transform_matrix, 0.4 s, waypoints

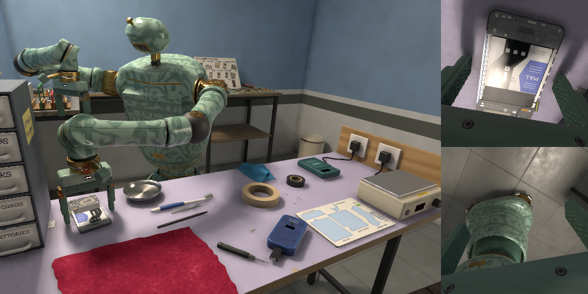R 411 -184 176, 0 -1 -100, 1 -100 1, 110. L 672 125 16, 1 0 -100, 85 -52 1, 94. Base. Camera 1108 623 419, -89 -31 -34, -35 94 5
right matrix: 1.000 0.012 0.004 0.411 0.012 -1.000 -0.006 -0.184 0.004 0.006 -1.000 0.176; gripper: 0.110
left matrix: 0.524 0.852 0.012 0.672 0.852 -0.524 -0.002 0.125 0.004 0.012 -1.000 0.016; gripper: 0.094
base: 0.000 0.000 0.000

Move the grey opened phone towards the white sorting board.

right matrix: 1.000 0.012 0.003 0.411 0.012 -1.000 -0.007 -0.184 0.003 0.007 -1.000 0.176
left matrix: 0.524 0.851 0.012 0.672 0.852 -0.524 -0.002 0.125 0.005 0.012 -1.000 0.009
